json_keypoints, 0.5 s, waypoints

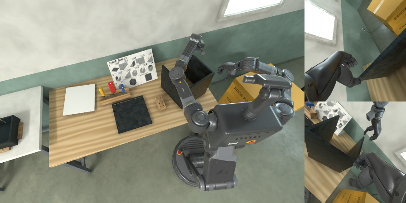R 400 -77 1122, -1 0 -100, 89 46 -1, 43, tips 15 18 124, 21 76 125, 4 76 125, -12 77 122, -28 79 109. L 685 53 1117, 33 17 -93, -44 90 1, 44, tips 15 -17 125, 21 -76 126, 4 -76 125, -12 -77 121, -27 -79 109. Base. Camera -306 489 2033, 51 -3 -86, -9 -100 -2
{"right": {"points": [400.4, -76.2, 1242.3, 371.5, -91.3, 1122.6, 427.9, -62.2, 1122.1], "thumb": [15.1, 17.6, 124.1], "index": [20.9, 76.0, 125.0], "middle": [4.0, 76.2, 125.5], "ring": [-12.0, 76.9, 122.0], "little": [-27.6, 78.9, 109.0]}, "left": {"points": [645.1, 33.1, 1228.0, 670.8, 82.0, 1116.8, 699.0, 24.7, 1116.5], "thumb": [14.8, -17.3, 124.7], "index": [21.2, -76.2, 125.5], "middle": [4.2, -76.1, 125.5], "ring": [-12.3, -76.7, 121.4], "little": [-27.2, -78.5, 109.4]}, "base": [0.0, 0.0, 0.000]}

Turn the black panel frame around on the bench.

{"right": {"points": [381.4, 133.8, 1214.3, 355.2, 115.6, 1094.4, 408.2, 150.9, 1094.3], "thumb": [15.0, 18.3, 124.5], "middle": [4.0, 75.7, 125.6], "ring": [-12.0, 76.8, 122.0]}, "left": {"points": [645.3, 36.2, 1203.8, 670.9, 85.1, 1092.5, 699.2, 27.5, 1092.2], "thumb": [14.9, -17.1, 124.7], "index": [21.2, -76.3, 125.5], "middle": [4.2, -76.2, 125.4], "ring": [-12.3, -76.8, 121.4], "little": [-27.2, -78.7, 109.4]}, "base": [-0.1, 0.0, 0.000]}
